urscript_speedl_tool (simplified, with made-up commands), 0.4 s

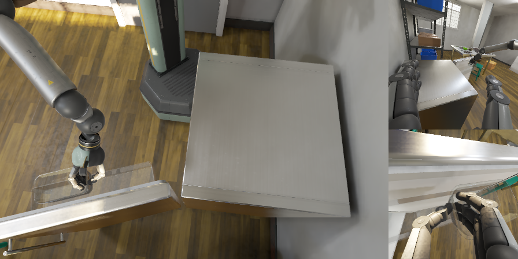R -342 784 112, -24 75 -62, -94 -34 -4, 0, tips 0 -9 143, 23 14 145, 0 6 146, -23 6 146. L 318 475 675, -48 7 -87, -87 -9 48, 126, tips 0 76 145, 23 -74 147, 0 -74 147, -23 -74 147. Camera 1583, 1 94 35, 100 -1 0

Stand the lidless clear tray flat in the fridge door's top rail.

right: speedl(in_tool([0.013, -0.008, 0.024, 0.00, 0.00, 0.00]), a=5)
right: rq_move(255)
right: set_thumb([0.000, 0.000, 0.000])
right: set_index([0.000, 0.000, 0.000])
right: set_middle([0.000, 0.000, 0.000])
right: set_ring([0.000, 0.000, 0.000])
left: speedl(in_tool([0.000, 0.000, 0.000, 0.00, 0.00, 0.00]), a=5)
left: rq_move(0)
left: set_thumb([0.000, 0.000, 0.000])
left: set_index([0.000, 0.000, 0.000])
left: set_middle([0.000, 0.000, 0.000])
left: set_ring([0.000, 0.000, 0.000])
